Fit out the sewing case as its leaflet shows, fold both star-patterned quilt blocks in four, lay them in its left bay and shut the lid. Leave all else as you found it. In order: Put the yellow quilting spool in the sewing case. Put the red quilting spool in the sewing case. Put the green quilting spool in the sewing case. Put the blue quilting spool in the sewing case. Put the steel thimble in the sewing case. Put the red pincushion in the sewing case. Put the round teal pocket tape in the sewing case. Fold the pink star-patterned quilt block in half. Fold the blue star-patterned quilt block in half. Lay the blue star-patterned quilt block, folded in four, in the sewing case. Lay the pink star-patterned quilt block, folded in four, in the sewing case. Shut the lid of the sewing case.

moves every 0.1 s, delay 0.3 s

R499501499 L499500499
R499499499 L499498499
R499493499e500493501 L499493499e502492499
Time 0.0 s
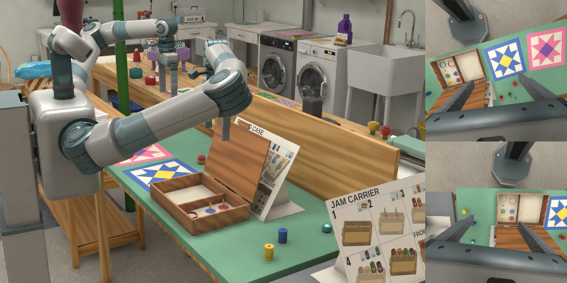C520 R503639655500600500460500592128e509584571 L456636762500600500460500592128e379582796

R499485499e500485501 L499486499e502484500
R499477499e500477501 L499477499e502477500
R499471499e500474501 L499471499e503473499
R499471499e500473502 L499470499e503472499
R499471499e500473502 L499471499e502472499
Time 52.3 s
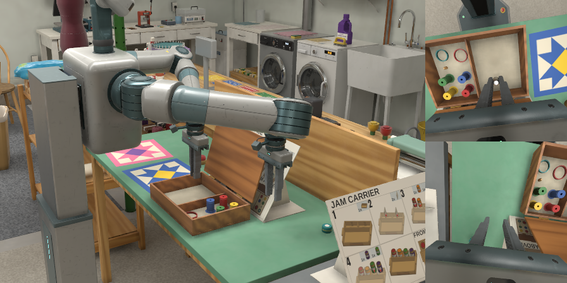C520 R551696654500600500449500586040e549601573 L485703710499600501450499586017e468607786

L517501436
L517504437
L516511439
L513520451
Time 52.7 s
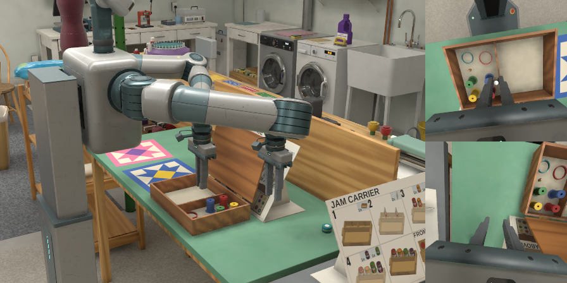C520 R551696654500600500449500586040e549601573 L491704690499600501450499587017e479609771

L507528469e508520469
R498500501 L503527487
L500517497
hold
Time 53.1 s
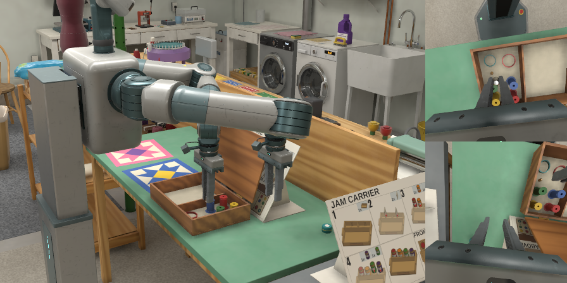C520 R551696654500600500449500586040e549601573 L496708669498600501450498586017e488615751

L499502501500500499500
hold
hold
hold
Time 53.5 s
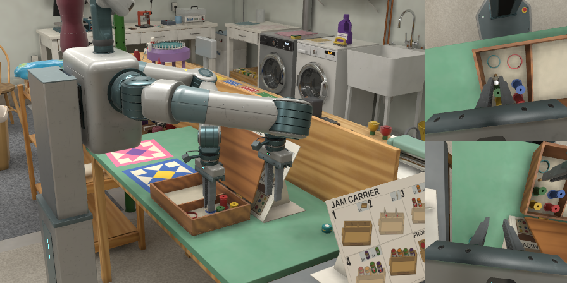C520 R551696654500600500449500586040e550601573 L497713668499600500450499587017e489619747

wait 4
L499507500
L499514500
L498521500
L498523500
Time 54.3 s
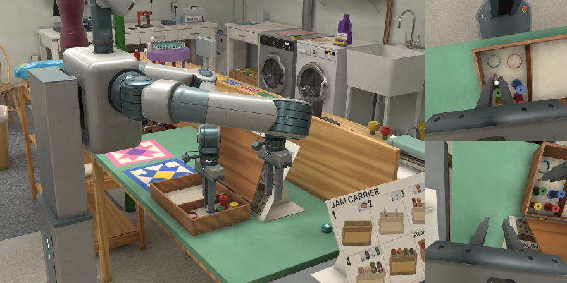C520 R551696654500600500449500586040e549601573 L497714668500600500450499587017e489620747

L498523500
L499521500
L499514500
hold
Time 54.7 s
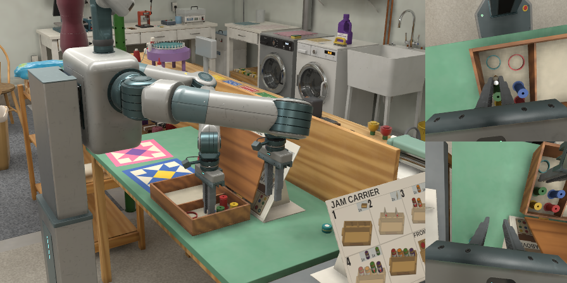C520 R551696654500600500449500586040e549601573 L497721668500600501450499586017e487625746

hold
hold
L499501500500500500512
hold
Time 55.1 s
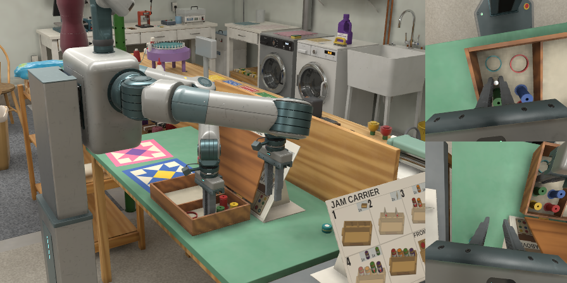C520 R551696654500600500449500586040e549601573 L497725667500600500450499587017e487628745

L499498500
L499487500
L499473500e505478504
L499455500e507465506
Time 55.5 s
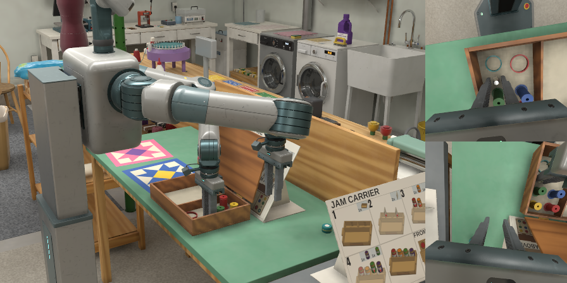C520 R551696654500600500449500586040e549601573 L497725667500600500450499587029e487628745

L498445504
L495452522
L491469542
L488486559
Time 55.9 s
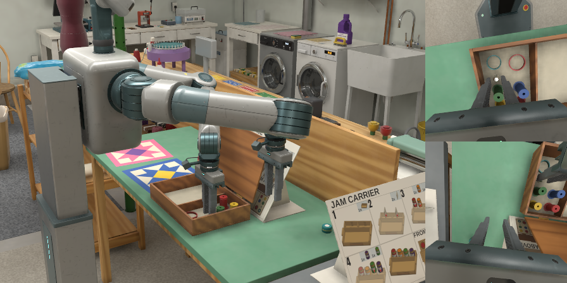C520 R551696654500600500449500586040e549601573 L497717667500600500450500587029e488622746

L487495566e472485561
L488500569e467486562
L488501568e463488560
L487501568e459489558
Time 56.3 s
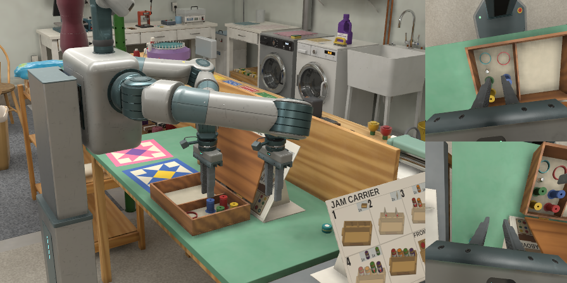C520 R551696654500600500449500586040e549601573 L495703679500600500450500587029e485612759

L487500568e456487555
L487501568e452486554
L486501569e450486549
L487501568e447485547
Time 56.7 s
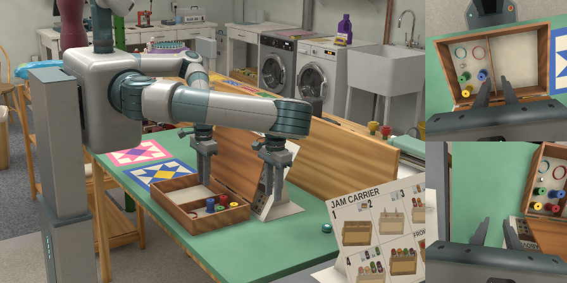C520 R551696654500600500449500586040e549601573 L491703703500600500450500587029e473608780

L487501568e445487543
L487501568e445489537
L487501568e444489534
L488500568e446487529
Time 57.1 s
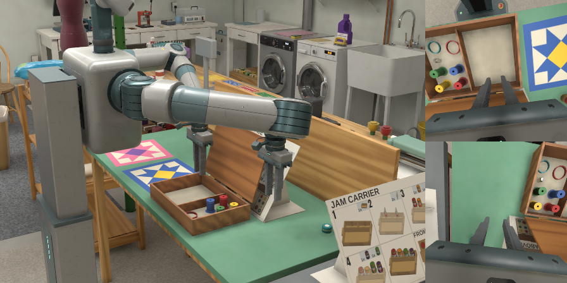C520 R551696654500600500449500586040e549601573 L487703728500600500450500587029e455603799

L488501568e447490525
L488500568e448489521
L488501568e451493517
L490501568e457494513
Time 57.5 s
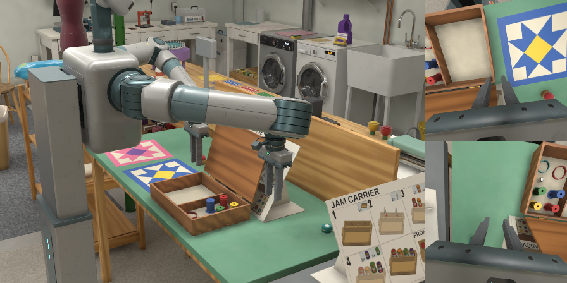C520 R551696654500600500449500586040e549601573 L483703752500600500450500587029e435599811

L495500568500500500500e462497510
L503500567e475495506
L511502566
L519505564
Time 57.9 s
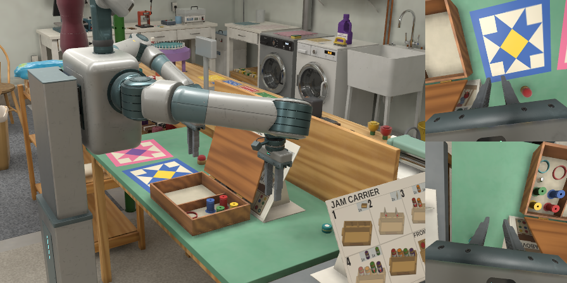C520 R551696654500600500449500586040e549601573 L479703776500600500450500587029e417597818

L522511558
L518520541
L511527523
L504523509
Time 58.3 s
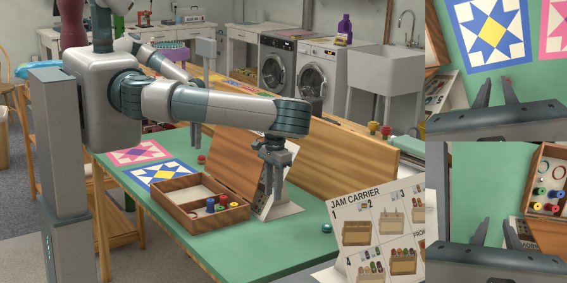C520 R551695654500600500449500586040e549601573 L482704800500600499450501587029e410596820

hold
hold
hold
hold
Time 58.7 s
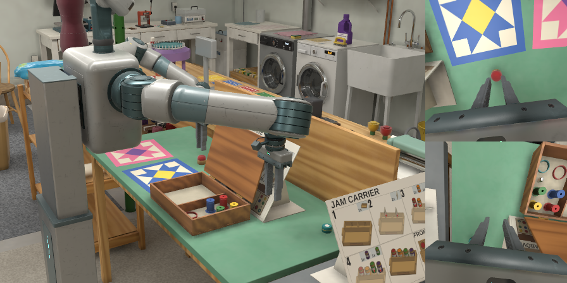C520 R551696654500600500449500586040e549601573 L487711811499600499450500587029e414601819

hold
L500500499
L500500498
hold
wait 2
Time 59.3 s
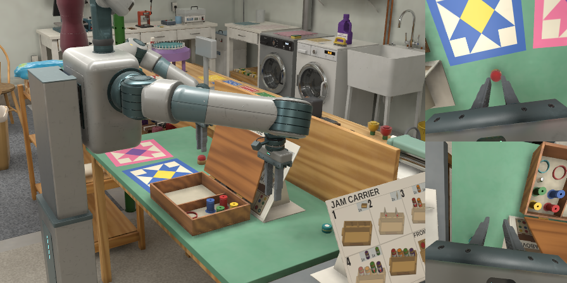C520 R551696654500600500449500586040e549601573 L487712811500600500450500587029e414602819

L499508499500500500529
L499516500e507507498
L499525500e509511497
L499529501e511514496
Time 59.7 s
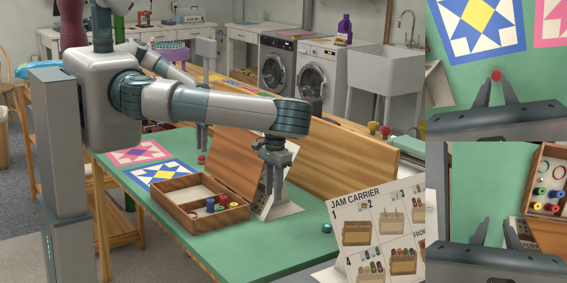C520 R551696654500600500449500586040e549601573 L487712811500600500450500587031e414602818

L499528500e510515496
L499525500e509513496
L499516500
L499507500501499499500
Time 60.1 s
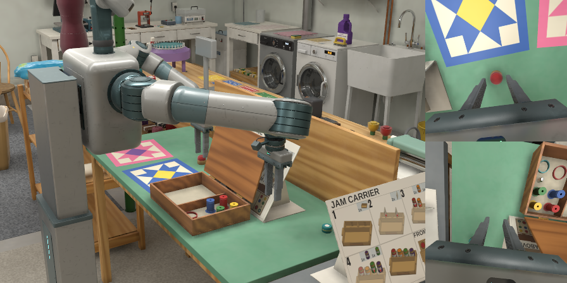C520 R551695654500600500449500586040e549601573 L488719811500600500450500587058e416605818

L499502499
hold
L499501499500500500500
L499501500500500500476
